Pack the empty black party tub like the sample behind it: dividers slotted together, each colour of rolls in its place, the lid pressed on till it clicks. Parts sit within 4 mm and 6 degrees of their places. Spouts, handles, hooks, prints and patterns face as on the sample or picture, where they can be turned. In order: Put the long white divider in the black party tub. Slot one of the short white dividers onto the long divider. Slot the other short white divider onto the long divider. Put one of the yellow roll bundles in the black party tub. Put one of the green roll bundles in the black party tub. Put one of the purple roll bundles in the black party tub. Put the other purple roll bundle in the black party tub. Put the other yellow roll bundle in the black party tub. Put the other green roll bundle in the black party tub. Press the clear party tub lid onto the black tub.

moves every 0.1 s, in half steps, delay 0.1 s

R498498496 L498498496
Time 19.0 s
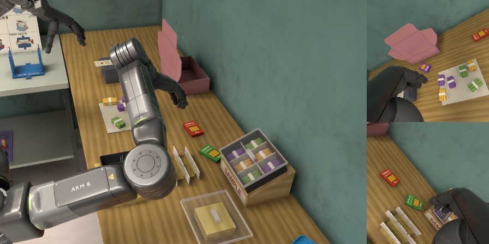C536 R490652475500600500580500560096t515488623i521606624m504606625r487607622l472604602e488634389 L410634536500600500420500440096t515512623i521394624m504394625r487393622l472396602e326628540

B500504495
B501514482
L498498501 B503527465
R496498506 L496500506 B505538450
B507546441
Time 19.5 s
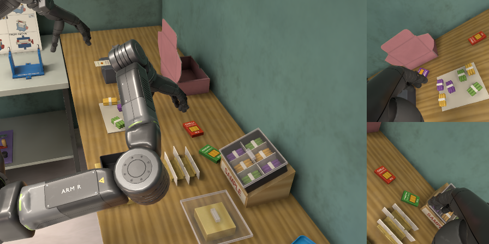C536 R490652471500600500585500552096t515488623i521606624m504606625r487607622l472604602e480633386 L417634539500600500415500448096t515512623i521394624m504394625r487393622l472396602e334628552

B507550436
B507549436
B506545440
B505536453
B503526467
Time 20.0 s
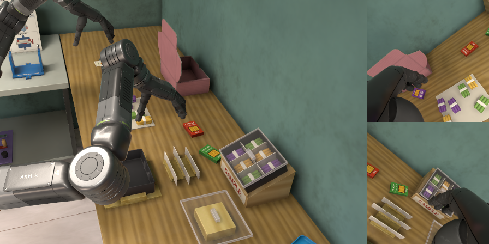C536 R489652466500600500595500532096t515488623i521606624m504606625r487607622l472604602e461634384 L433635549500600499405500468096t515512623i521394624m504394625r487393622l472396602e355628579

B502512483
hold
hold
hold
hold
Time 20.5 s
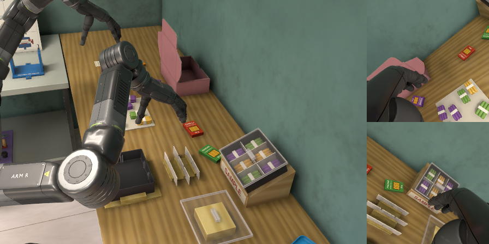C536 R490652463500600500596500529096t515488623i521606624m504606625r487607622l472604602e459634383 L436634548500600500404500471096t515512623i521394624m504394625r487393622l472396602e359628581

hold
hold
hold
hold
hold
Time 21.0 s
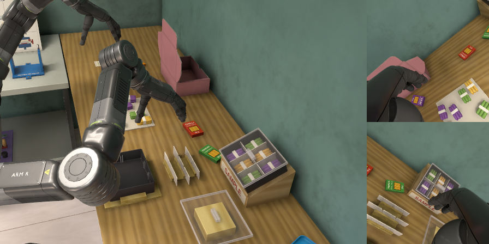C536 R490652464500600500596500529096t515488623i521606624m504606625r487607622l472604602e459634384 L436634549500600500404500471096t515512623i521394624m504394625r487393622l472396602e359628582

Rr500497501
Ri501500500m501500500r500476499l501488505
Ri502500500m502500500r501442481l505457504
Ri502500500r502441455l507438480
Rr503465451l505452456
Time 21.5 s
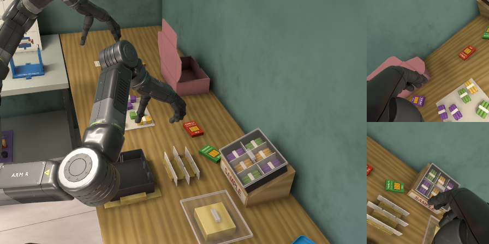C536 R489652464500600500596500529096t515488623i523605624m506606625r489549601l476558604e459633384 L436634549500600500404500471096t515512623i521394624m504394625r487393622l472396602e359628582

Rl502481460
Rl501499477
Rl501500495
Rr500500496l500500496
Rr500501496l500500498 Lr500504501
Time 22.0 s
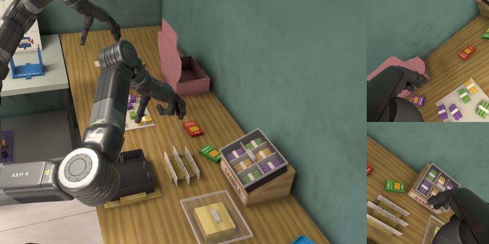C536 R489652464500600500596500529096t515488623i523606624m506606625r490540569l479538562e459633384 L436634549500600500404500471096t515512623i521394624m504394625r487393622l472396602e359628582

Rl500501498 Li501500500m501500500r500524499l501512505
Rr500500499 Li502500500m502500500r501557481l504543504
Li502500500r502558455l507562480
Lr503536451l505548456
Lr501510469l502520458
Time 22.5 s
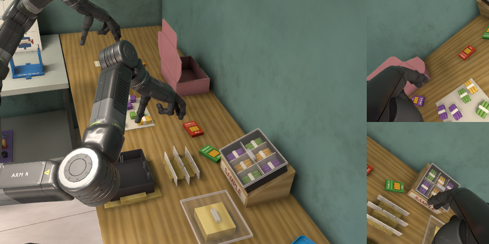C536 R489652464500600500596500529096t515488623i523606624m506606625r490540566l479539560e459634384 L436634549500600500404500471096t515512623i523395624m506394625r490459580l478460584e359628582

Ll500502479
Lr500500495l501500493
R502502495t500504501i500493501m500496500 L502500495t500496501i500507501m500504500r500499496l501499496
R512512484t500509501i500488501m500491500 L512510484t500491501i500512501m500509500
R525526472t500511501i501486501m500488500 L527524468t500489501i501514500m500512500l500499499
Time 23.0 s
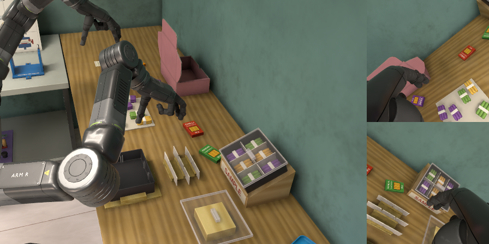C536 R491653463500600500596500529093t515492624i523598625m506602625r490540566l479539560e459634383 L437635548500600500404500471092t515508624i523402625m506398625r490460567l479461560e359628581

R540540456502498499500t500513500i501488500m500488500 L545538454501500497500t500487500i501512500m500512500
R550550445t500512500i500489500m500488500 L555546443t500488500i500512500m500512500
R555556441501498497500t500512500i500489500m500488500 L560550438501498497500t500488500i500513500m500512500
R556558440t500513500i500489500m500488500 L561552436t500487500i500512500m500512500e559490480
R556558440t500512500i500488500m501488500 L562554437t500488500i500512500m500512500
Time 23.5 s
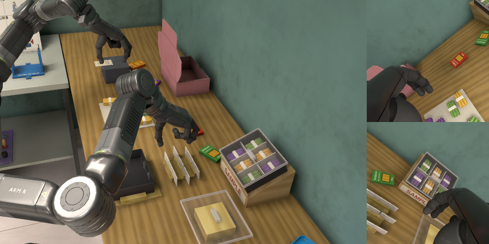C536 R504667450501600500595499530053t515512624i524579626m506582625r490540566l479539560e457644370 L451648534501600500404501470053t515488624i524423625m506418625r490460566l478461560e373626578

R555558441501500497500t500510500i500489500m501488500 L560552438501500497500t500490500i500512500m500512500
R555558441t500509500i500494500m500489500 L560552438t500491500i500512500m500512500
R556558440501498497500t500504500i500496500m500495500 L562554437500498496500t500491500i500505500m501512500
R557556442t500503500m500497500 L563554439t500490500i500506500e567504464
R554556443t500500499 L561552440t500491500m500505500e568504457
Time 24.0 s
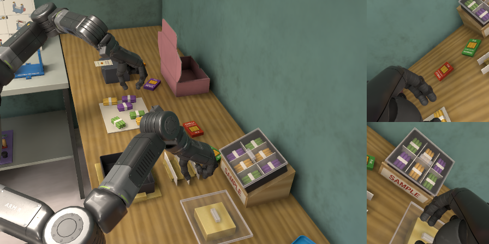C536 R519683434502600501595498531030t515523624i524568626m506568625r490540566l479539560e454653360 L468663517503600501405503470021t515473625i524437626m507437626r490460566l478461560e391627569

R551556447501500497500t500506499i499496499m500496499r500500499l500500499 L559552441501500497500t500497499i499504499m500503499e567510455
R544552452t500502500i500500499m500499500r499500500 L561554440t499500500i500501500m500501500e568514450
R531542466t500503499i500499499m500498499r500500499 L561554440500498496500t500498500i500501500m500501500
R518526481t500499500i500502500m500501500r500500501 L561552440t501488497i499505499m499505498r500500498l500500498
R506514493499498498500t500499501l500500501 L559554441500500496500t500499500i500499500m500501500r500500499l501500500
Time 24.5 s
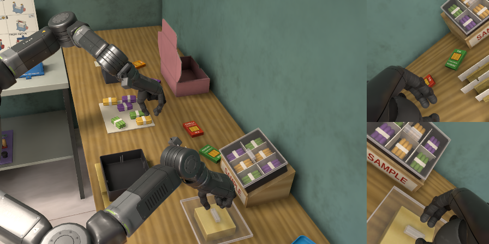C536 R530696423503600502595497531024t515527623i524566625m507566625r490540566l479539559e452659357 L485678501504600502405505469009t515465624i523442625m506441625r490460566l478461559e409631555

Ri500501501 L561552440t500501501r501500500
L561552440501500497500i501497500r500500501l500500501
Rr500500499 L559552441501498497500e551532427
L554552445500498496500e544530428
L549548452i500500501
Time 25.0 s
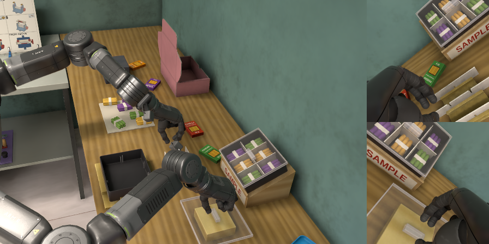C536 R530696423503600501595496532026t515526625i524567626m507567625r490540566l478539560e452659357 L501692485506600502405507468011t515466625i524440625m507440625r490460566l478461560e423639536

L535540469501500497500
L517528484
L505514496
hold
hold
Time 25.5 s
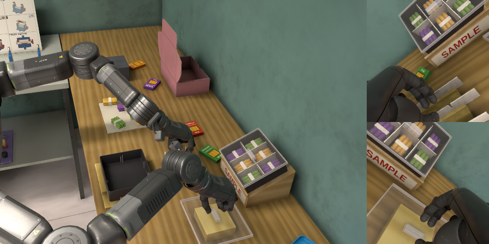C536 R530696423503600501595496532026t515526625i524567626m507567625r490540566l478539560e452659357 L507699480507600503405508468011t515466625i524440626m507440625r490460566l478461560e426644530

hold
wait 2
R497496503 L496494502
R495494504
hold
L496498502
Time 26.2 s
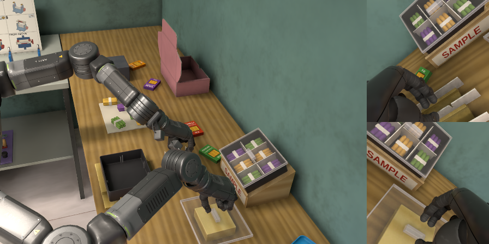C536 R530696423503600501595496532026t515526625i524567626m507567625r490540566l478539560e452659357 L507699480507600503405508468011t515466625i524440626m507440625r490460566l478461560e426643530

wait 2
L497508503
L499520507
L499528507
L500528504499498498500t500498500i500503500m500501500
L498520501t500494500i500506500m500505500
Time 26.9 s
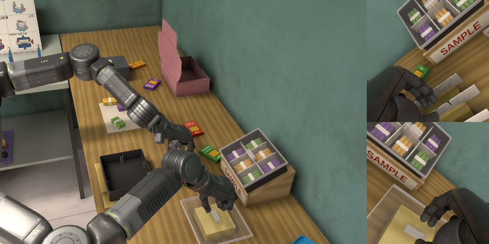C536 R530696423503600501595496532026t515526625i524567626m507567625r490540566l478539560e452659357 L507704481507600503406508468011t515466625i524440626m507440625r490460566l478461560e426647531

L497508499i500507500
L496500502t500494500i500507500m500505500
L496498502t500495499m500505500
Li499503498m500501499
Lt500494498i498504498r500500498l501500498
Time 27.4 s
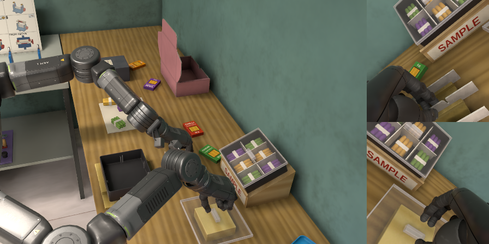C536 R530696423503600501595496532026t515526625i524567626m507567625r490540566l478539560e452659357 L507706481508600503406508468000t515461625i525447626m507447626r490460566l478461560e426647531

Lr500500497
L498484501t500495498r500500497l501500497
L498464501m499502500r500500497e498478496
L493440499e495462498
L483424497t501496499i500503499m500502499r500499498l500499499
